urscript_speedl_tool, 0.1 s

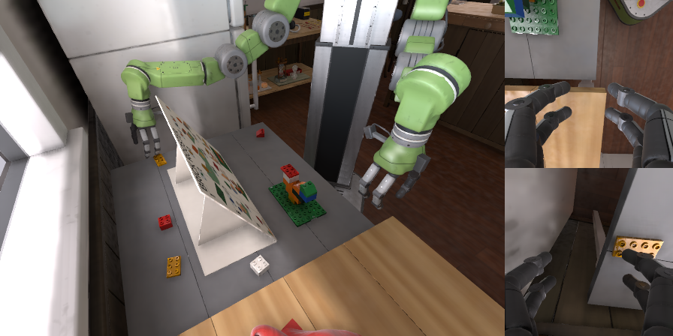R -419 523 736, -18 97 -14, 65 1 -76, 88, tips 18 -54 147, 18 49 147, -18 54 147, -18 -54 147. L 275 429 382, 0 100 0, 89 0 46, 46, tips 18 31 147, 18 -31 146, -18 -31 146, -18 30 146. Base. Camera 559, -3 66 75, 100 5 0

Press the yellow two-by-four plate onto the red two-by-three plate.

speedl(in_tool([-0.012, 0.063, -0.024, -0.05, 0.16, -1.19]), a=5) # right
rq_move(107) # right
set_thumb([0.000, 0.051, -0.015]) # right
set_index([0.000, -0.043, -0.038]) # right
set_middle([0.000, -0.047, -0.020]) # right
set_ring([0.000, 0.046, -0.020]) # right
speedl(in_tool([0.000, 0.000, 0.000, 0.00, 0.00, 0.00]), a=5) # left
rq_move(162) # left
set_thumb([0.000, 0.000, 0.000]) # left
set_index([0.000, 0.000, 0.000]) # left
set_middle([0.000, 0.000, 0.000]) # left
set_ring([0.000, 0.000, 0.000]) # left
set_base([0.000, 0.000, 0.00])
